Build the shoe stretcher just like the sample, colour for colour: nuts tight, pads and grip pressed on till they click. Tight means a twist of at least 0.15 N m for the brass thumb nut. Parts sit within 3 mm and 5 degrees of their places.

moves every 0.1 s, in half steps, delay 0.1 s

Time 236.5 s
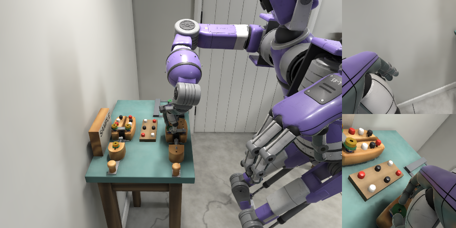C531 R497627434500600500462500592009t517530607i518563607m506545565r490542558e512551478 L542558317501600500598499518096t515512623i521394624m504394625r487393622e624555308

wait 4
R500492500
R501486502
hold
R500498500499500498500
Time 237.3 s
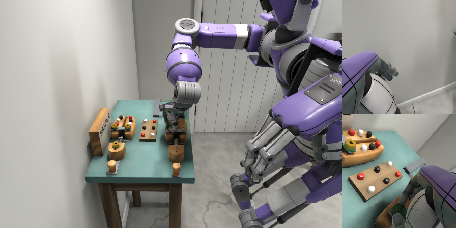C531 R498625434500600500462500592009t517530607i518563607m506545565r490542558e512550478 L542558317501600500598499518096t515512623i521394624m504394625r487393622e624555308

hold
R500500500
hold
R498502501
R496506502
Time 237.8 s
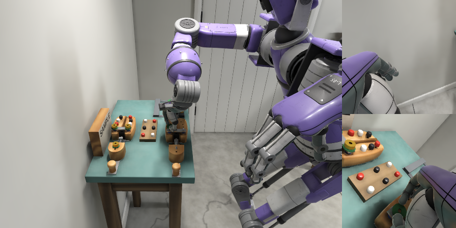C531 R498625434501600500462500592009t517530607i518563608m506545565r490542558e512550478 L542558317501600500598499518096t515512623i521394624m504394625r487393622e624555308

R498508501
R500510500
R500510500
R500510500
